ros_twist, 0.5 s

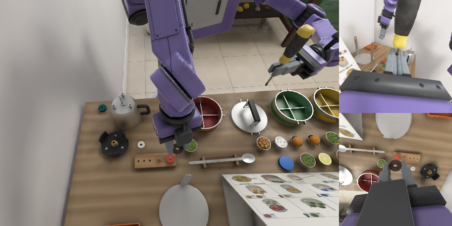R 582 -314 233, 17 -4 -99, -4 -100 3, 29. L 504 21 299, -1 -100 -1, -100 1 0, 5. Base. Camera 719 -395 674, -46 20 -87, 38 92 1

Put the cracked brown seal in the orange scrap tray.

right_twist: {linear: {x: 0.112, y: -0.185, z: -0.130}, angular: {x: -0.05, y: -0.32, z: -0.32}}
right_gripper: {position: 0.025}
left_twist: {linear: {x: 0.000, y: 0.000, z: 0.000}, angular: {x: 0.00, y: 0.00, z: 0.00}}
left_gripper: {position: 0.000}
cmd_vel: {linear: {x: 0.000, y: 0.000}, angular: {z: 0.000}}
